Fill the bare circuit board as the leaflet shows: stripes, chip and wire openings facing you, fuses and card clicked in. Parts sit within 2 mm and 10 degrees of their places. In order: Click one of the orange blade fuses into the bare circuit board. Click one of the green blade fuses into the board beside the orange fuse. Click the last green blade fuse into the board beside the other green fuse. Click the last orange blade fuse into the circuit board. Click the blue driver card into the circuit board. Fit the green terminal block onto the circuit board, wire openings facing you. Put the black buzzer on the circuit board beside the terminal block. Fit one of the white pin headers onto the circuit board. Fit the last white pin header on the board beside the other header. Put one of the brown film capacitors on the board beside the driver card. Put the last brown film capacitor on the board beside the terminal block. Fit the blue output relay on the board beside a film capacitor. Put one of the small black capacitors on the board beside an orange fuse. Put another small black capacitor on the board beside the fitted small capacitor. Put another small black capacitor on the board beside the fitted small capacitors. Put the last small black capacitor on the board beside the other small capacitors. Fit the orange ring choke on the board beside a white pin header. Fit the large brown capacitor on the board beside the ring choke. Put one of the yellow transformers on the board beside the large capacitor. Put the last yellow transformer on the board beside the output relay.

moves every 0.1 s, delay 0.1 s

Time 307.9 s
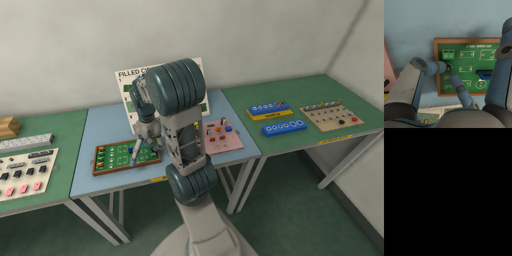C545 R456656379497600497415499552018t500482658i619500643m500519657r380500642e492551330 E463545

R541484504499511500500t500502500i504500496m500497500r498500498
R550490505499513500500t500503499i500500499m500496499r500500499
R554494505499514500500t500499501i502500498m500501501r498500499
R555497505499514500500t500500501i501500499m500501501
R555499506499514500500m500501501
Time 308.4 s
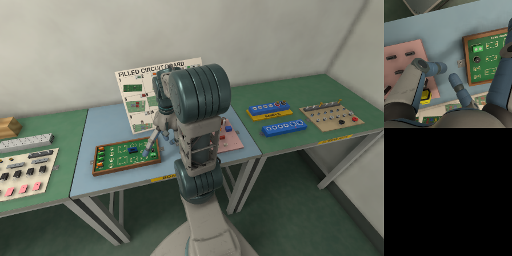C545 R478648381496600498427499569011t500484657i623500639m500515657r377500639e503550322 E463545

R555500506499514500500
R555500505500514500500t500500499
R555500505500514500500
R555501505499515500500
R555502506499515500500
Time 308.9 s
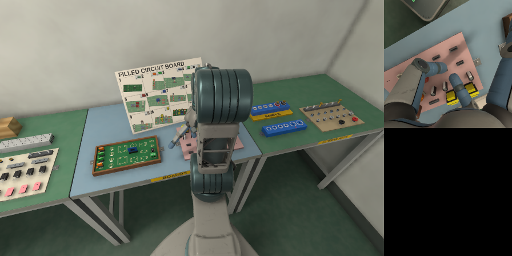C545 R507648384494600498448499585013t500484657i624500638m500516658r376500638e513550321 E463545

R554504506500514500500
R549507505500513500500
R543511504500511500500
R529517503500508499500
R516519501500506499500
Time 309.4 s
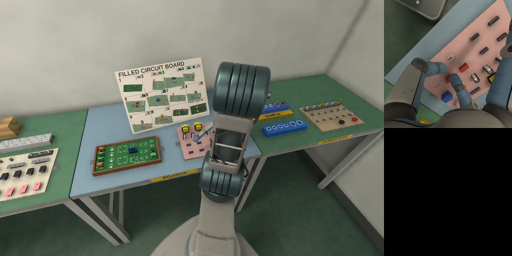C545 R534651386493600498470499595013t500484657i624500638m500516658r376500638e523550327 E463545

R506516500
R502510500
R500505500
hold
hold
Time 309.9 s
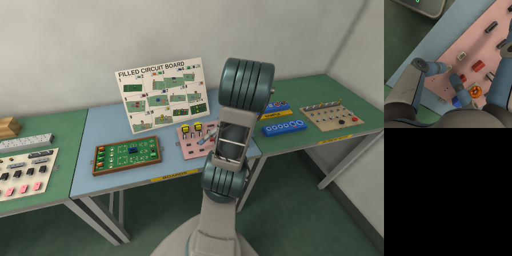C545 R538658387493600498475500597013t500484657i624500638m500516658r376500638e526551331 E463545

hold
R499503500
R499507501
R500509501
R500508500
R500505500
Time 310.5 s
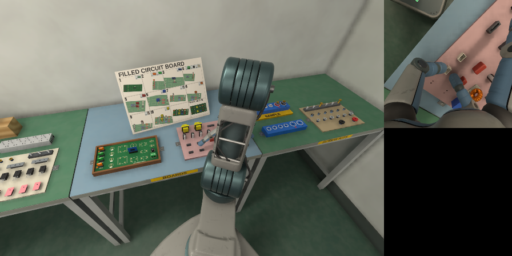C545 R538660387493600498475500597013t500484657i624500638m500516658r376500638e526551333 E463545

hold
R500501500
Rt500504501m500495500
hold
Rt500505500m500494500
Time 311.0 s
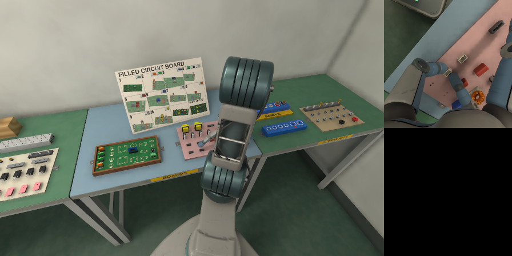C545 R538662387493600499475500597009t500486658i624500638m500514658r376500638e526552334 E463545

Rt500504500
Rt500504498i499500501m500495497r501500501
Rt500505497i496500503m500493495r504500504
R500499500t500506497i495500505m500490495r506500506
R500495500i494500505r507500506
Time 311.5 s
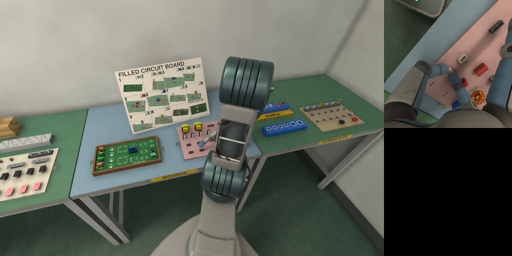C545 R538662387493600499475500597005t500488658i622500639m500512658r378500640e526551334 E463545

R499489500i494500505m500491497
R495481500i493500505m500491496r504500503
R489476501t500506497i493500505r503500502
R477476502i493500505r504500503e490498485
R465479502i494500504r505500503
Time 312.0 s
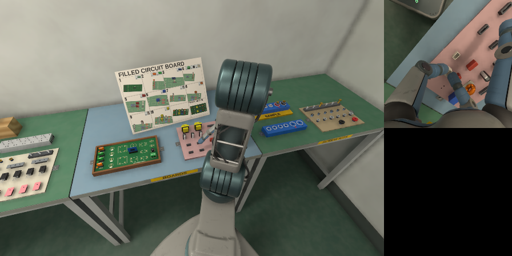C545 R535653387493600499475499597004t500488658i613500647m500512658r385500646e524551329 E463545

R455485503
R450490503i497500502r504500502
R448495504r504500503
R449498503
R448500503
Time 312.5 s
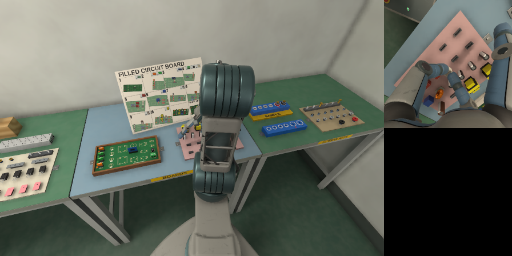C545 R510647389494600499475500597004t500488658i607500651m500512658r391500650e515550325 E463545

R448501504
R448500504r499500499
R449500504
R449500503
R449501503r501500500
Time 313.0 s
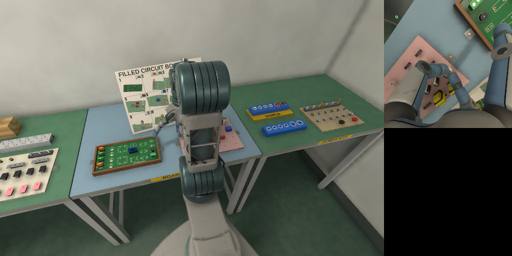C545 R483647391494600498475500597004t500488658i607500651m500512658r392500650e504550328 E463545

R449503504
R450505504
R454510503
R461514502
R475518501
